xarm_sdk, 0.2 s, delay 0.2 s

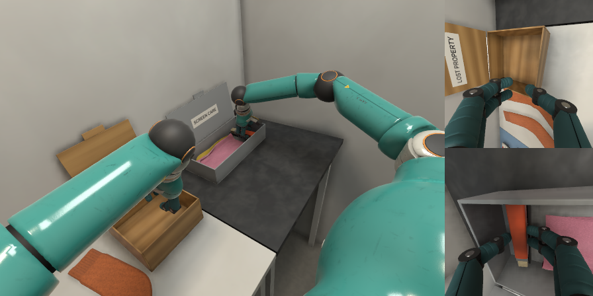R 714 -311 842, 23 -33 -92, -15 92 -36, 24, tips 0 -21 145, 12 20 146, -12 21 147. L 484 220 1003, 50 10 -86, -84 -16 -51, 20, tips 0 19 146, 12 -18 147, -12 -18 147. Base. Camera 80 318 1392, 65 -49 -57, -66 -75 -11
right.set_servo_cartesian([713.7, -311.3, 841.9, -158.4, 9.5, -167.2])
right.set_gripper_position(163)
right.move_thumb(0.0, -20.7, 144.8)
right.move_index(11.5, 19.6, 145.8)
right.move_middle(-11.5, 21.4, 146.9)
left.set_servo_cartesian([484.2, 219.7, 1003.2, -149.3, 0.1, -79.0])
left.set_gripper_position(134)
left.move_thumb(0.0, 19.1, 145.6)
left.move_index(11.5, -17.9, 146.8)
left.move_middle(-11.5, -17.8, 146.6)
base.move(0.0, 0.0, 0.0)

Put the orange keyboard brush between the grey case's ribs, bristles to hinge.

right.set_servo_cartesian([711.4, -308.2, 847.1, -158.3, 9.5, -167.2])
right.set_gripper_position(190)
right.move_thumb(0.0, -21.7, 143.5)
right.move_index(11.5, 23.6, 145.8)
right.move_middle(-11.5, 23.9, 145.8)
left.set_servo_cartesian([484.6, 219.5, 1002.9, -149.3, 0.1, -79.0])
left.set_gripper_position(133)
left.move_thumb(0.0, 19.0, 145.6)
left.move_index(11.5, -17.8, 146.9)
left.move_middle(-11.5, -17.7, 146.6)
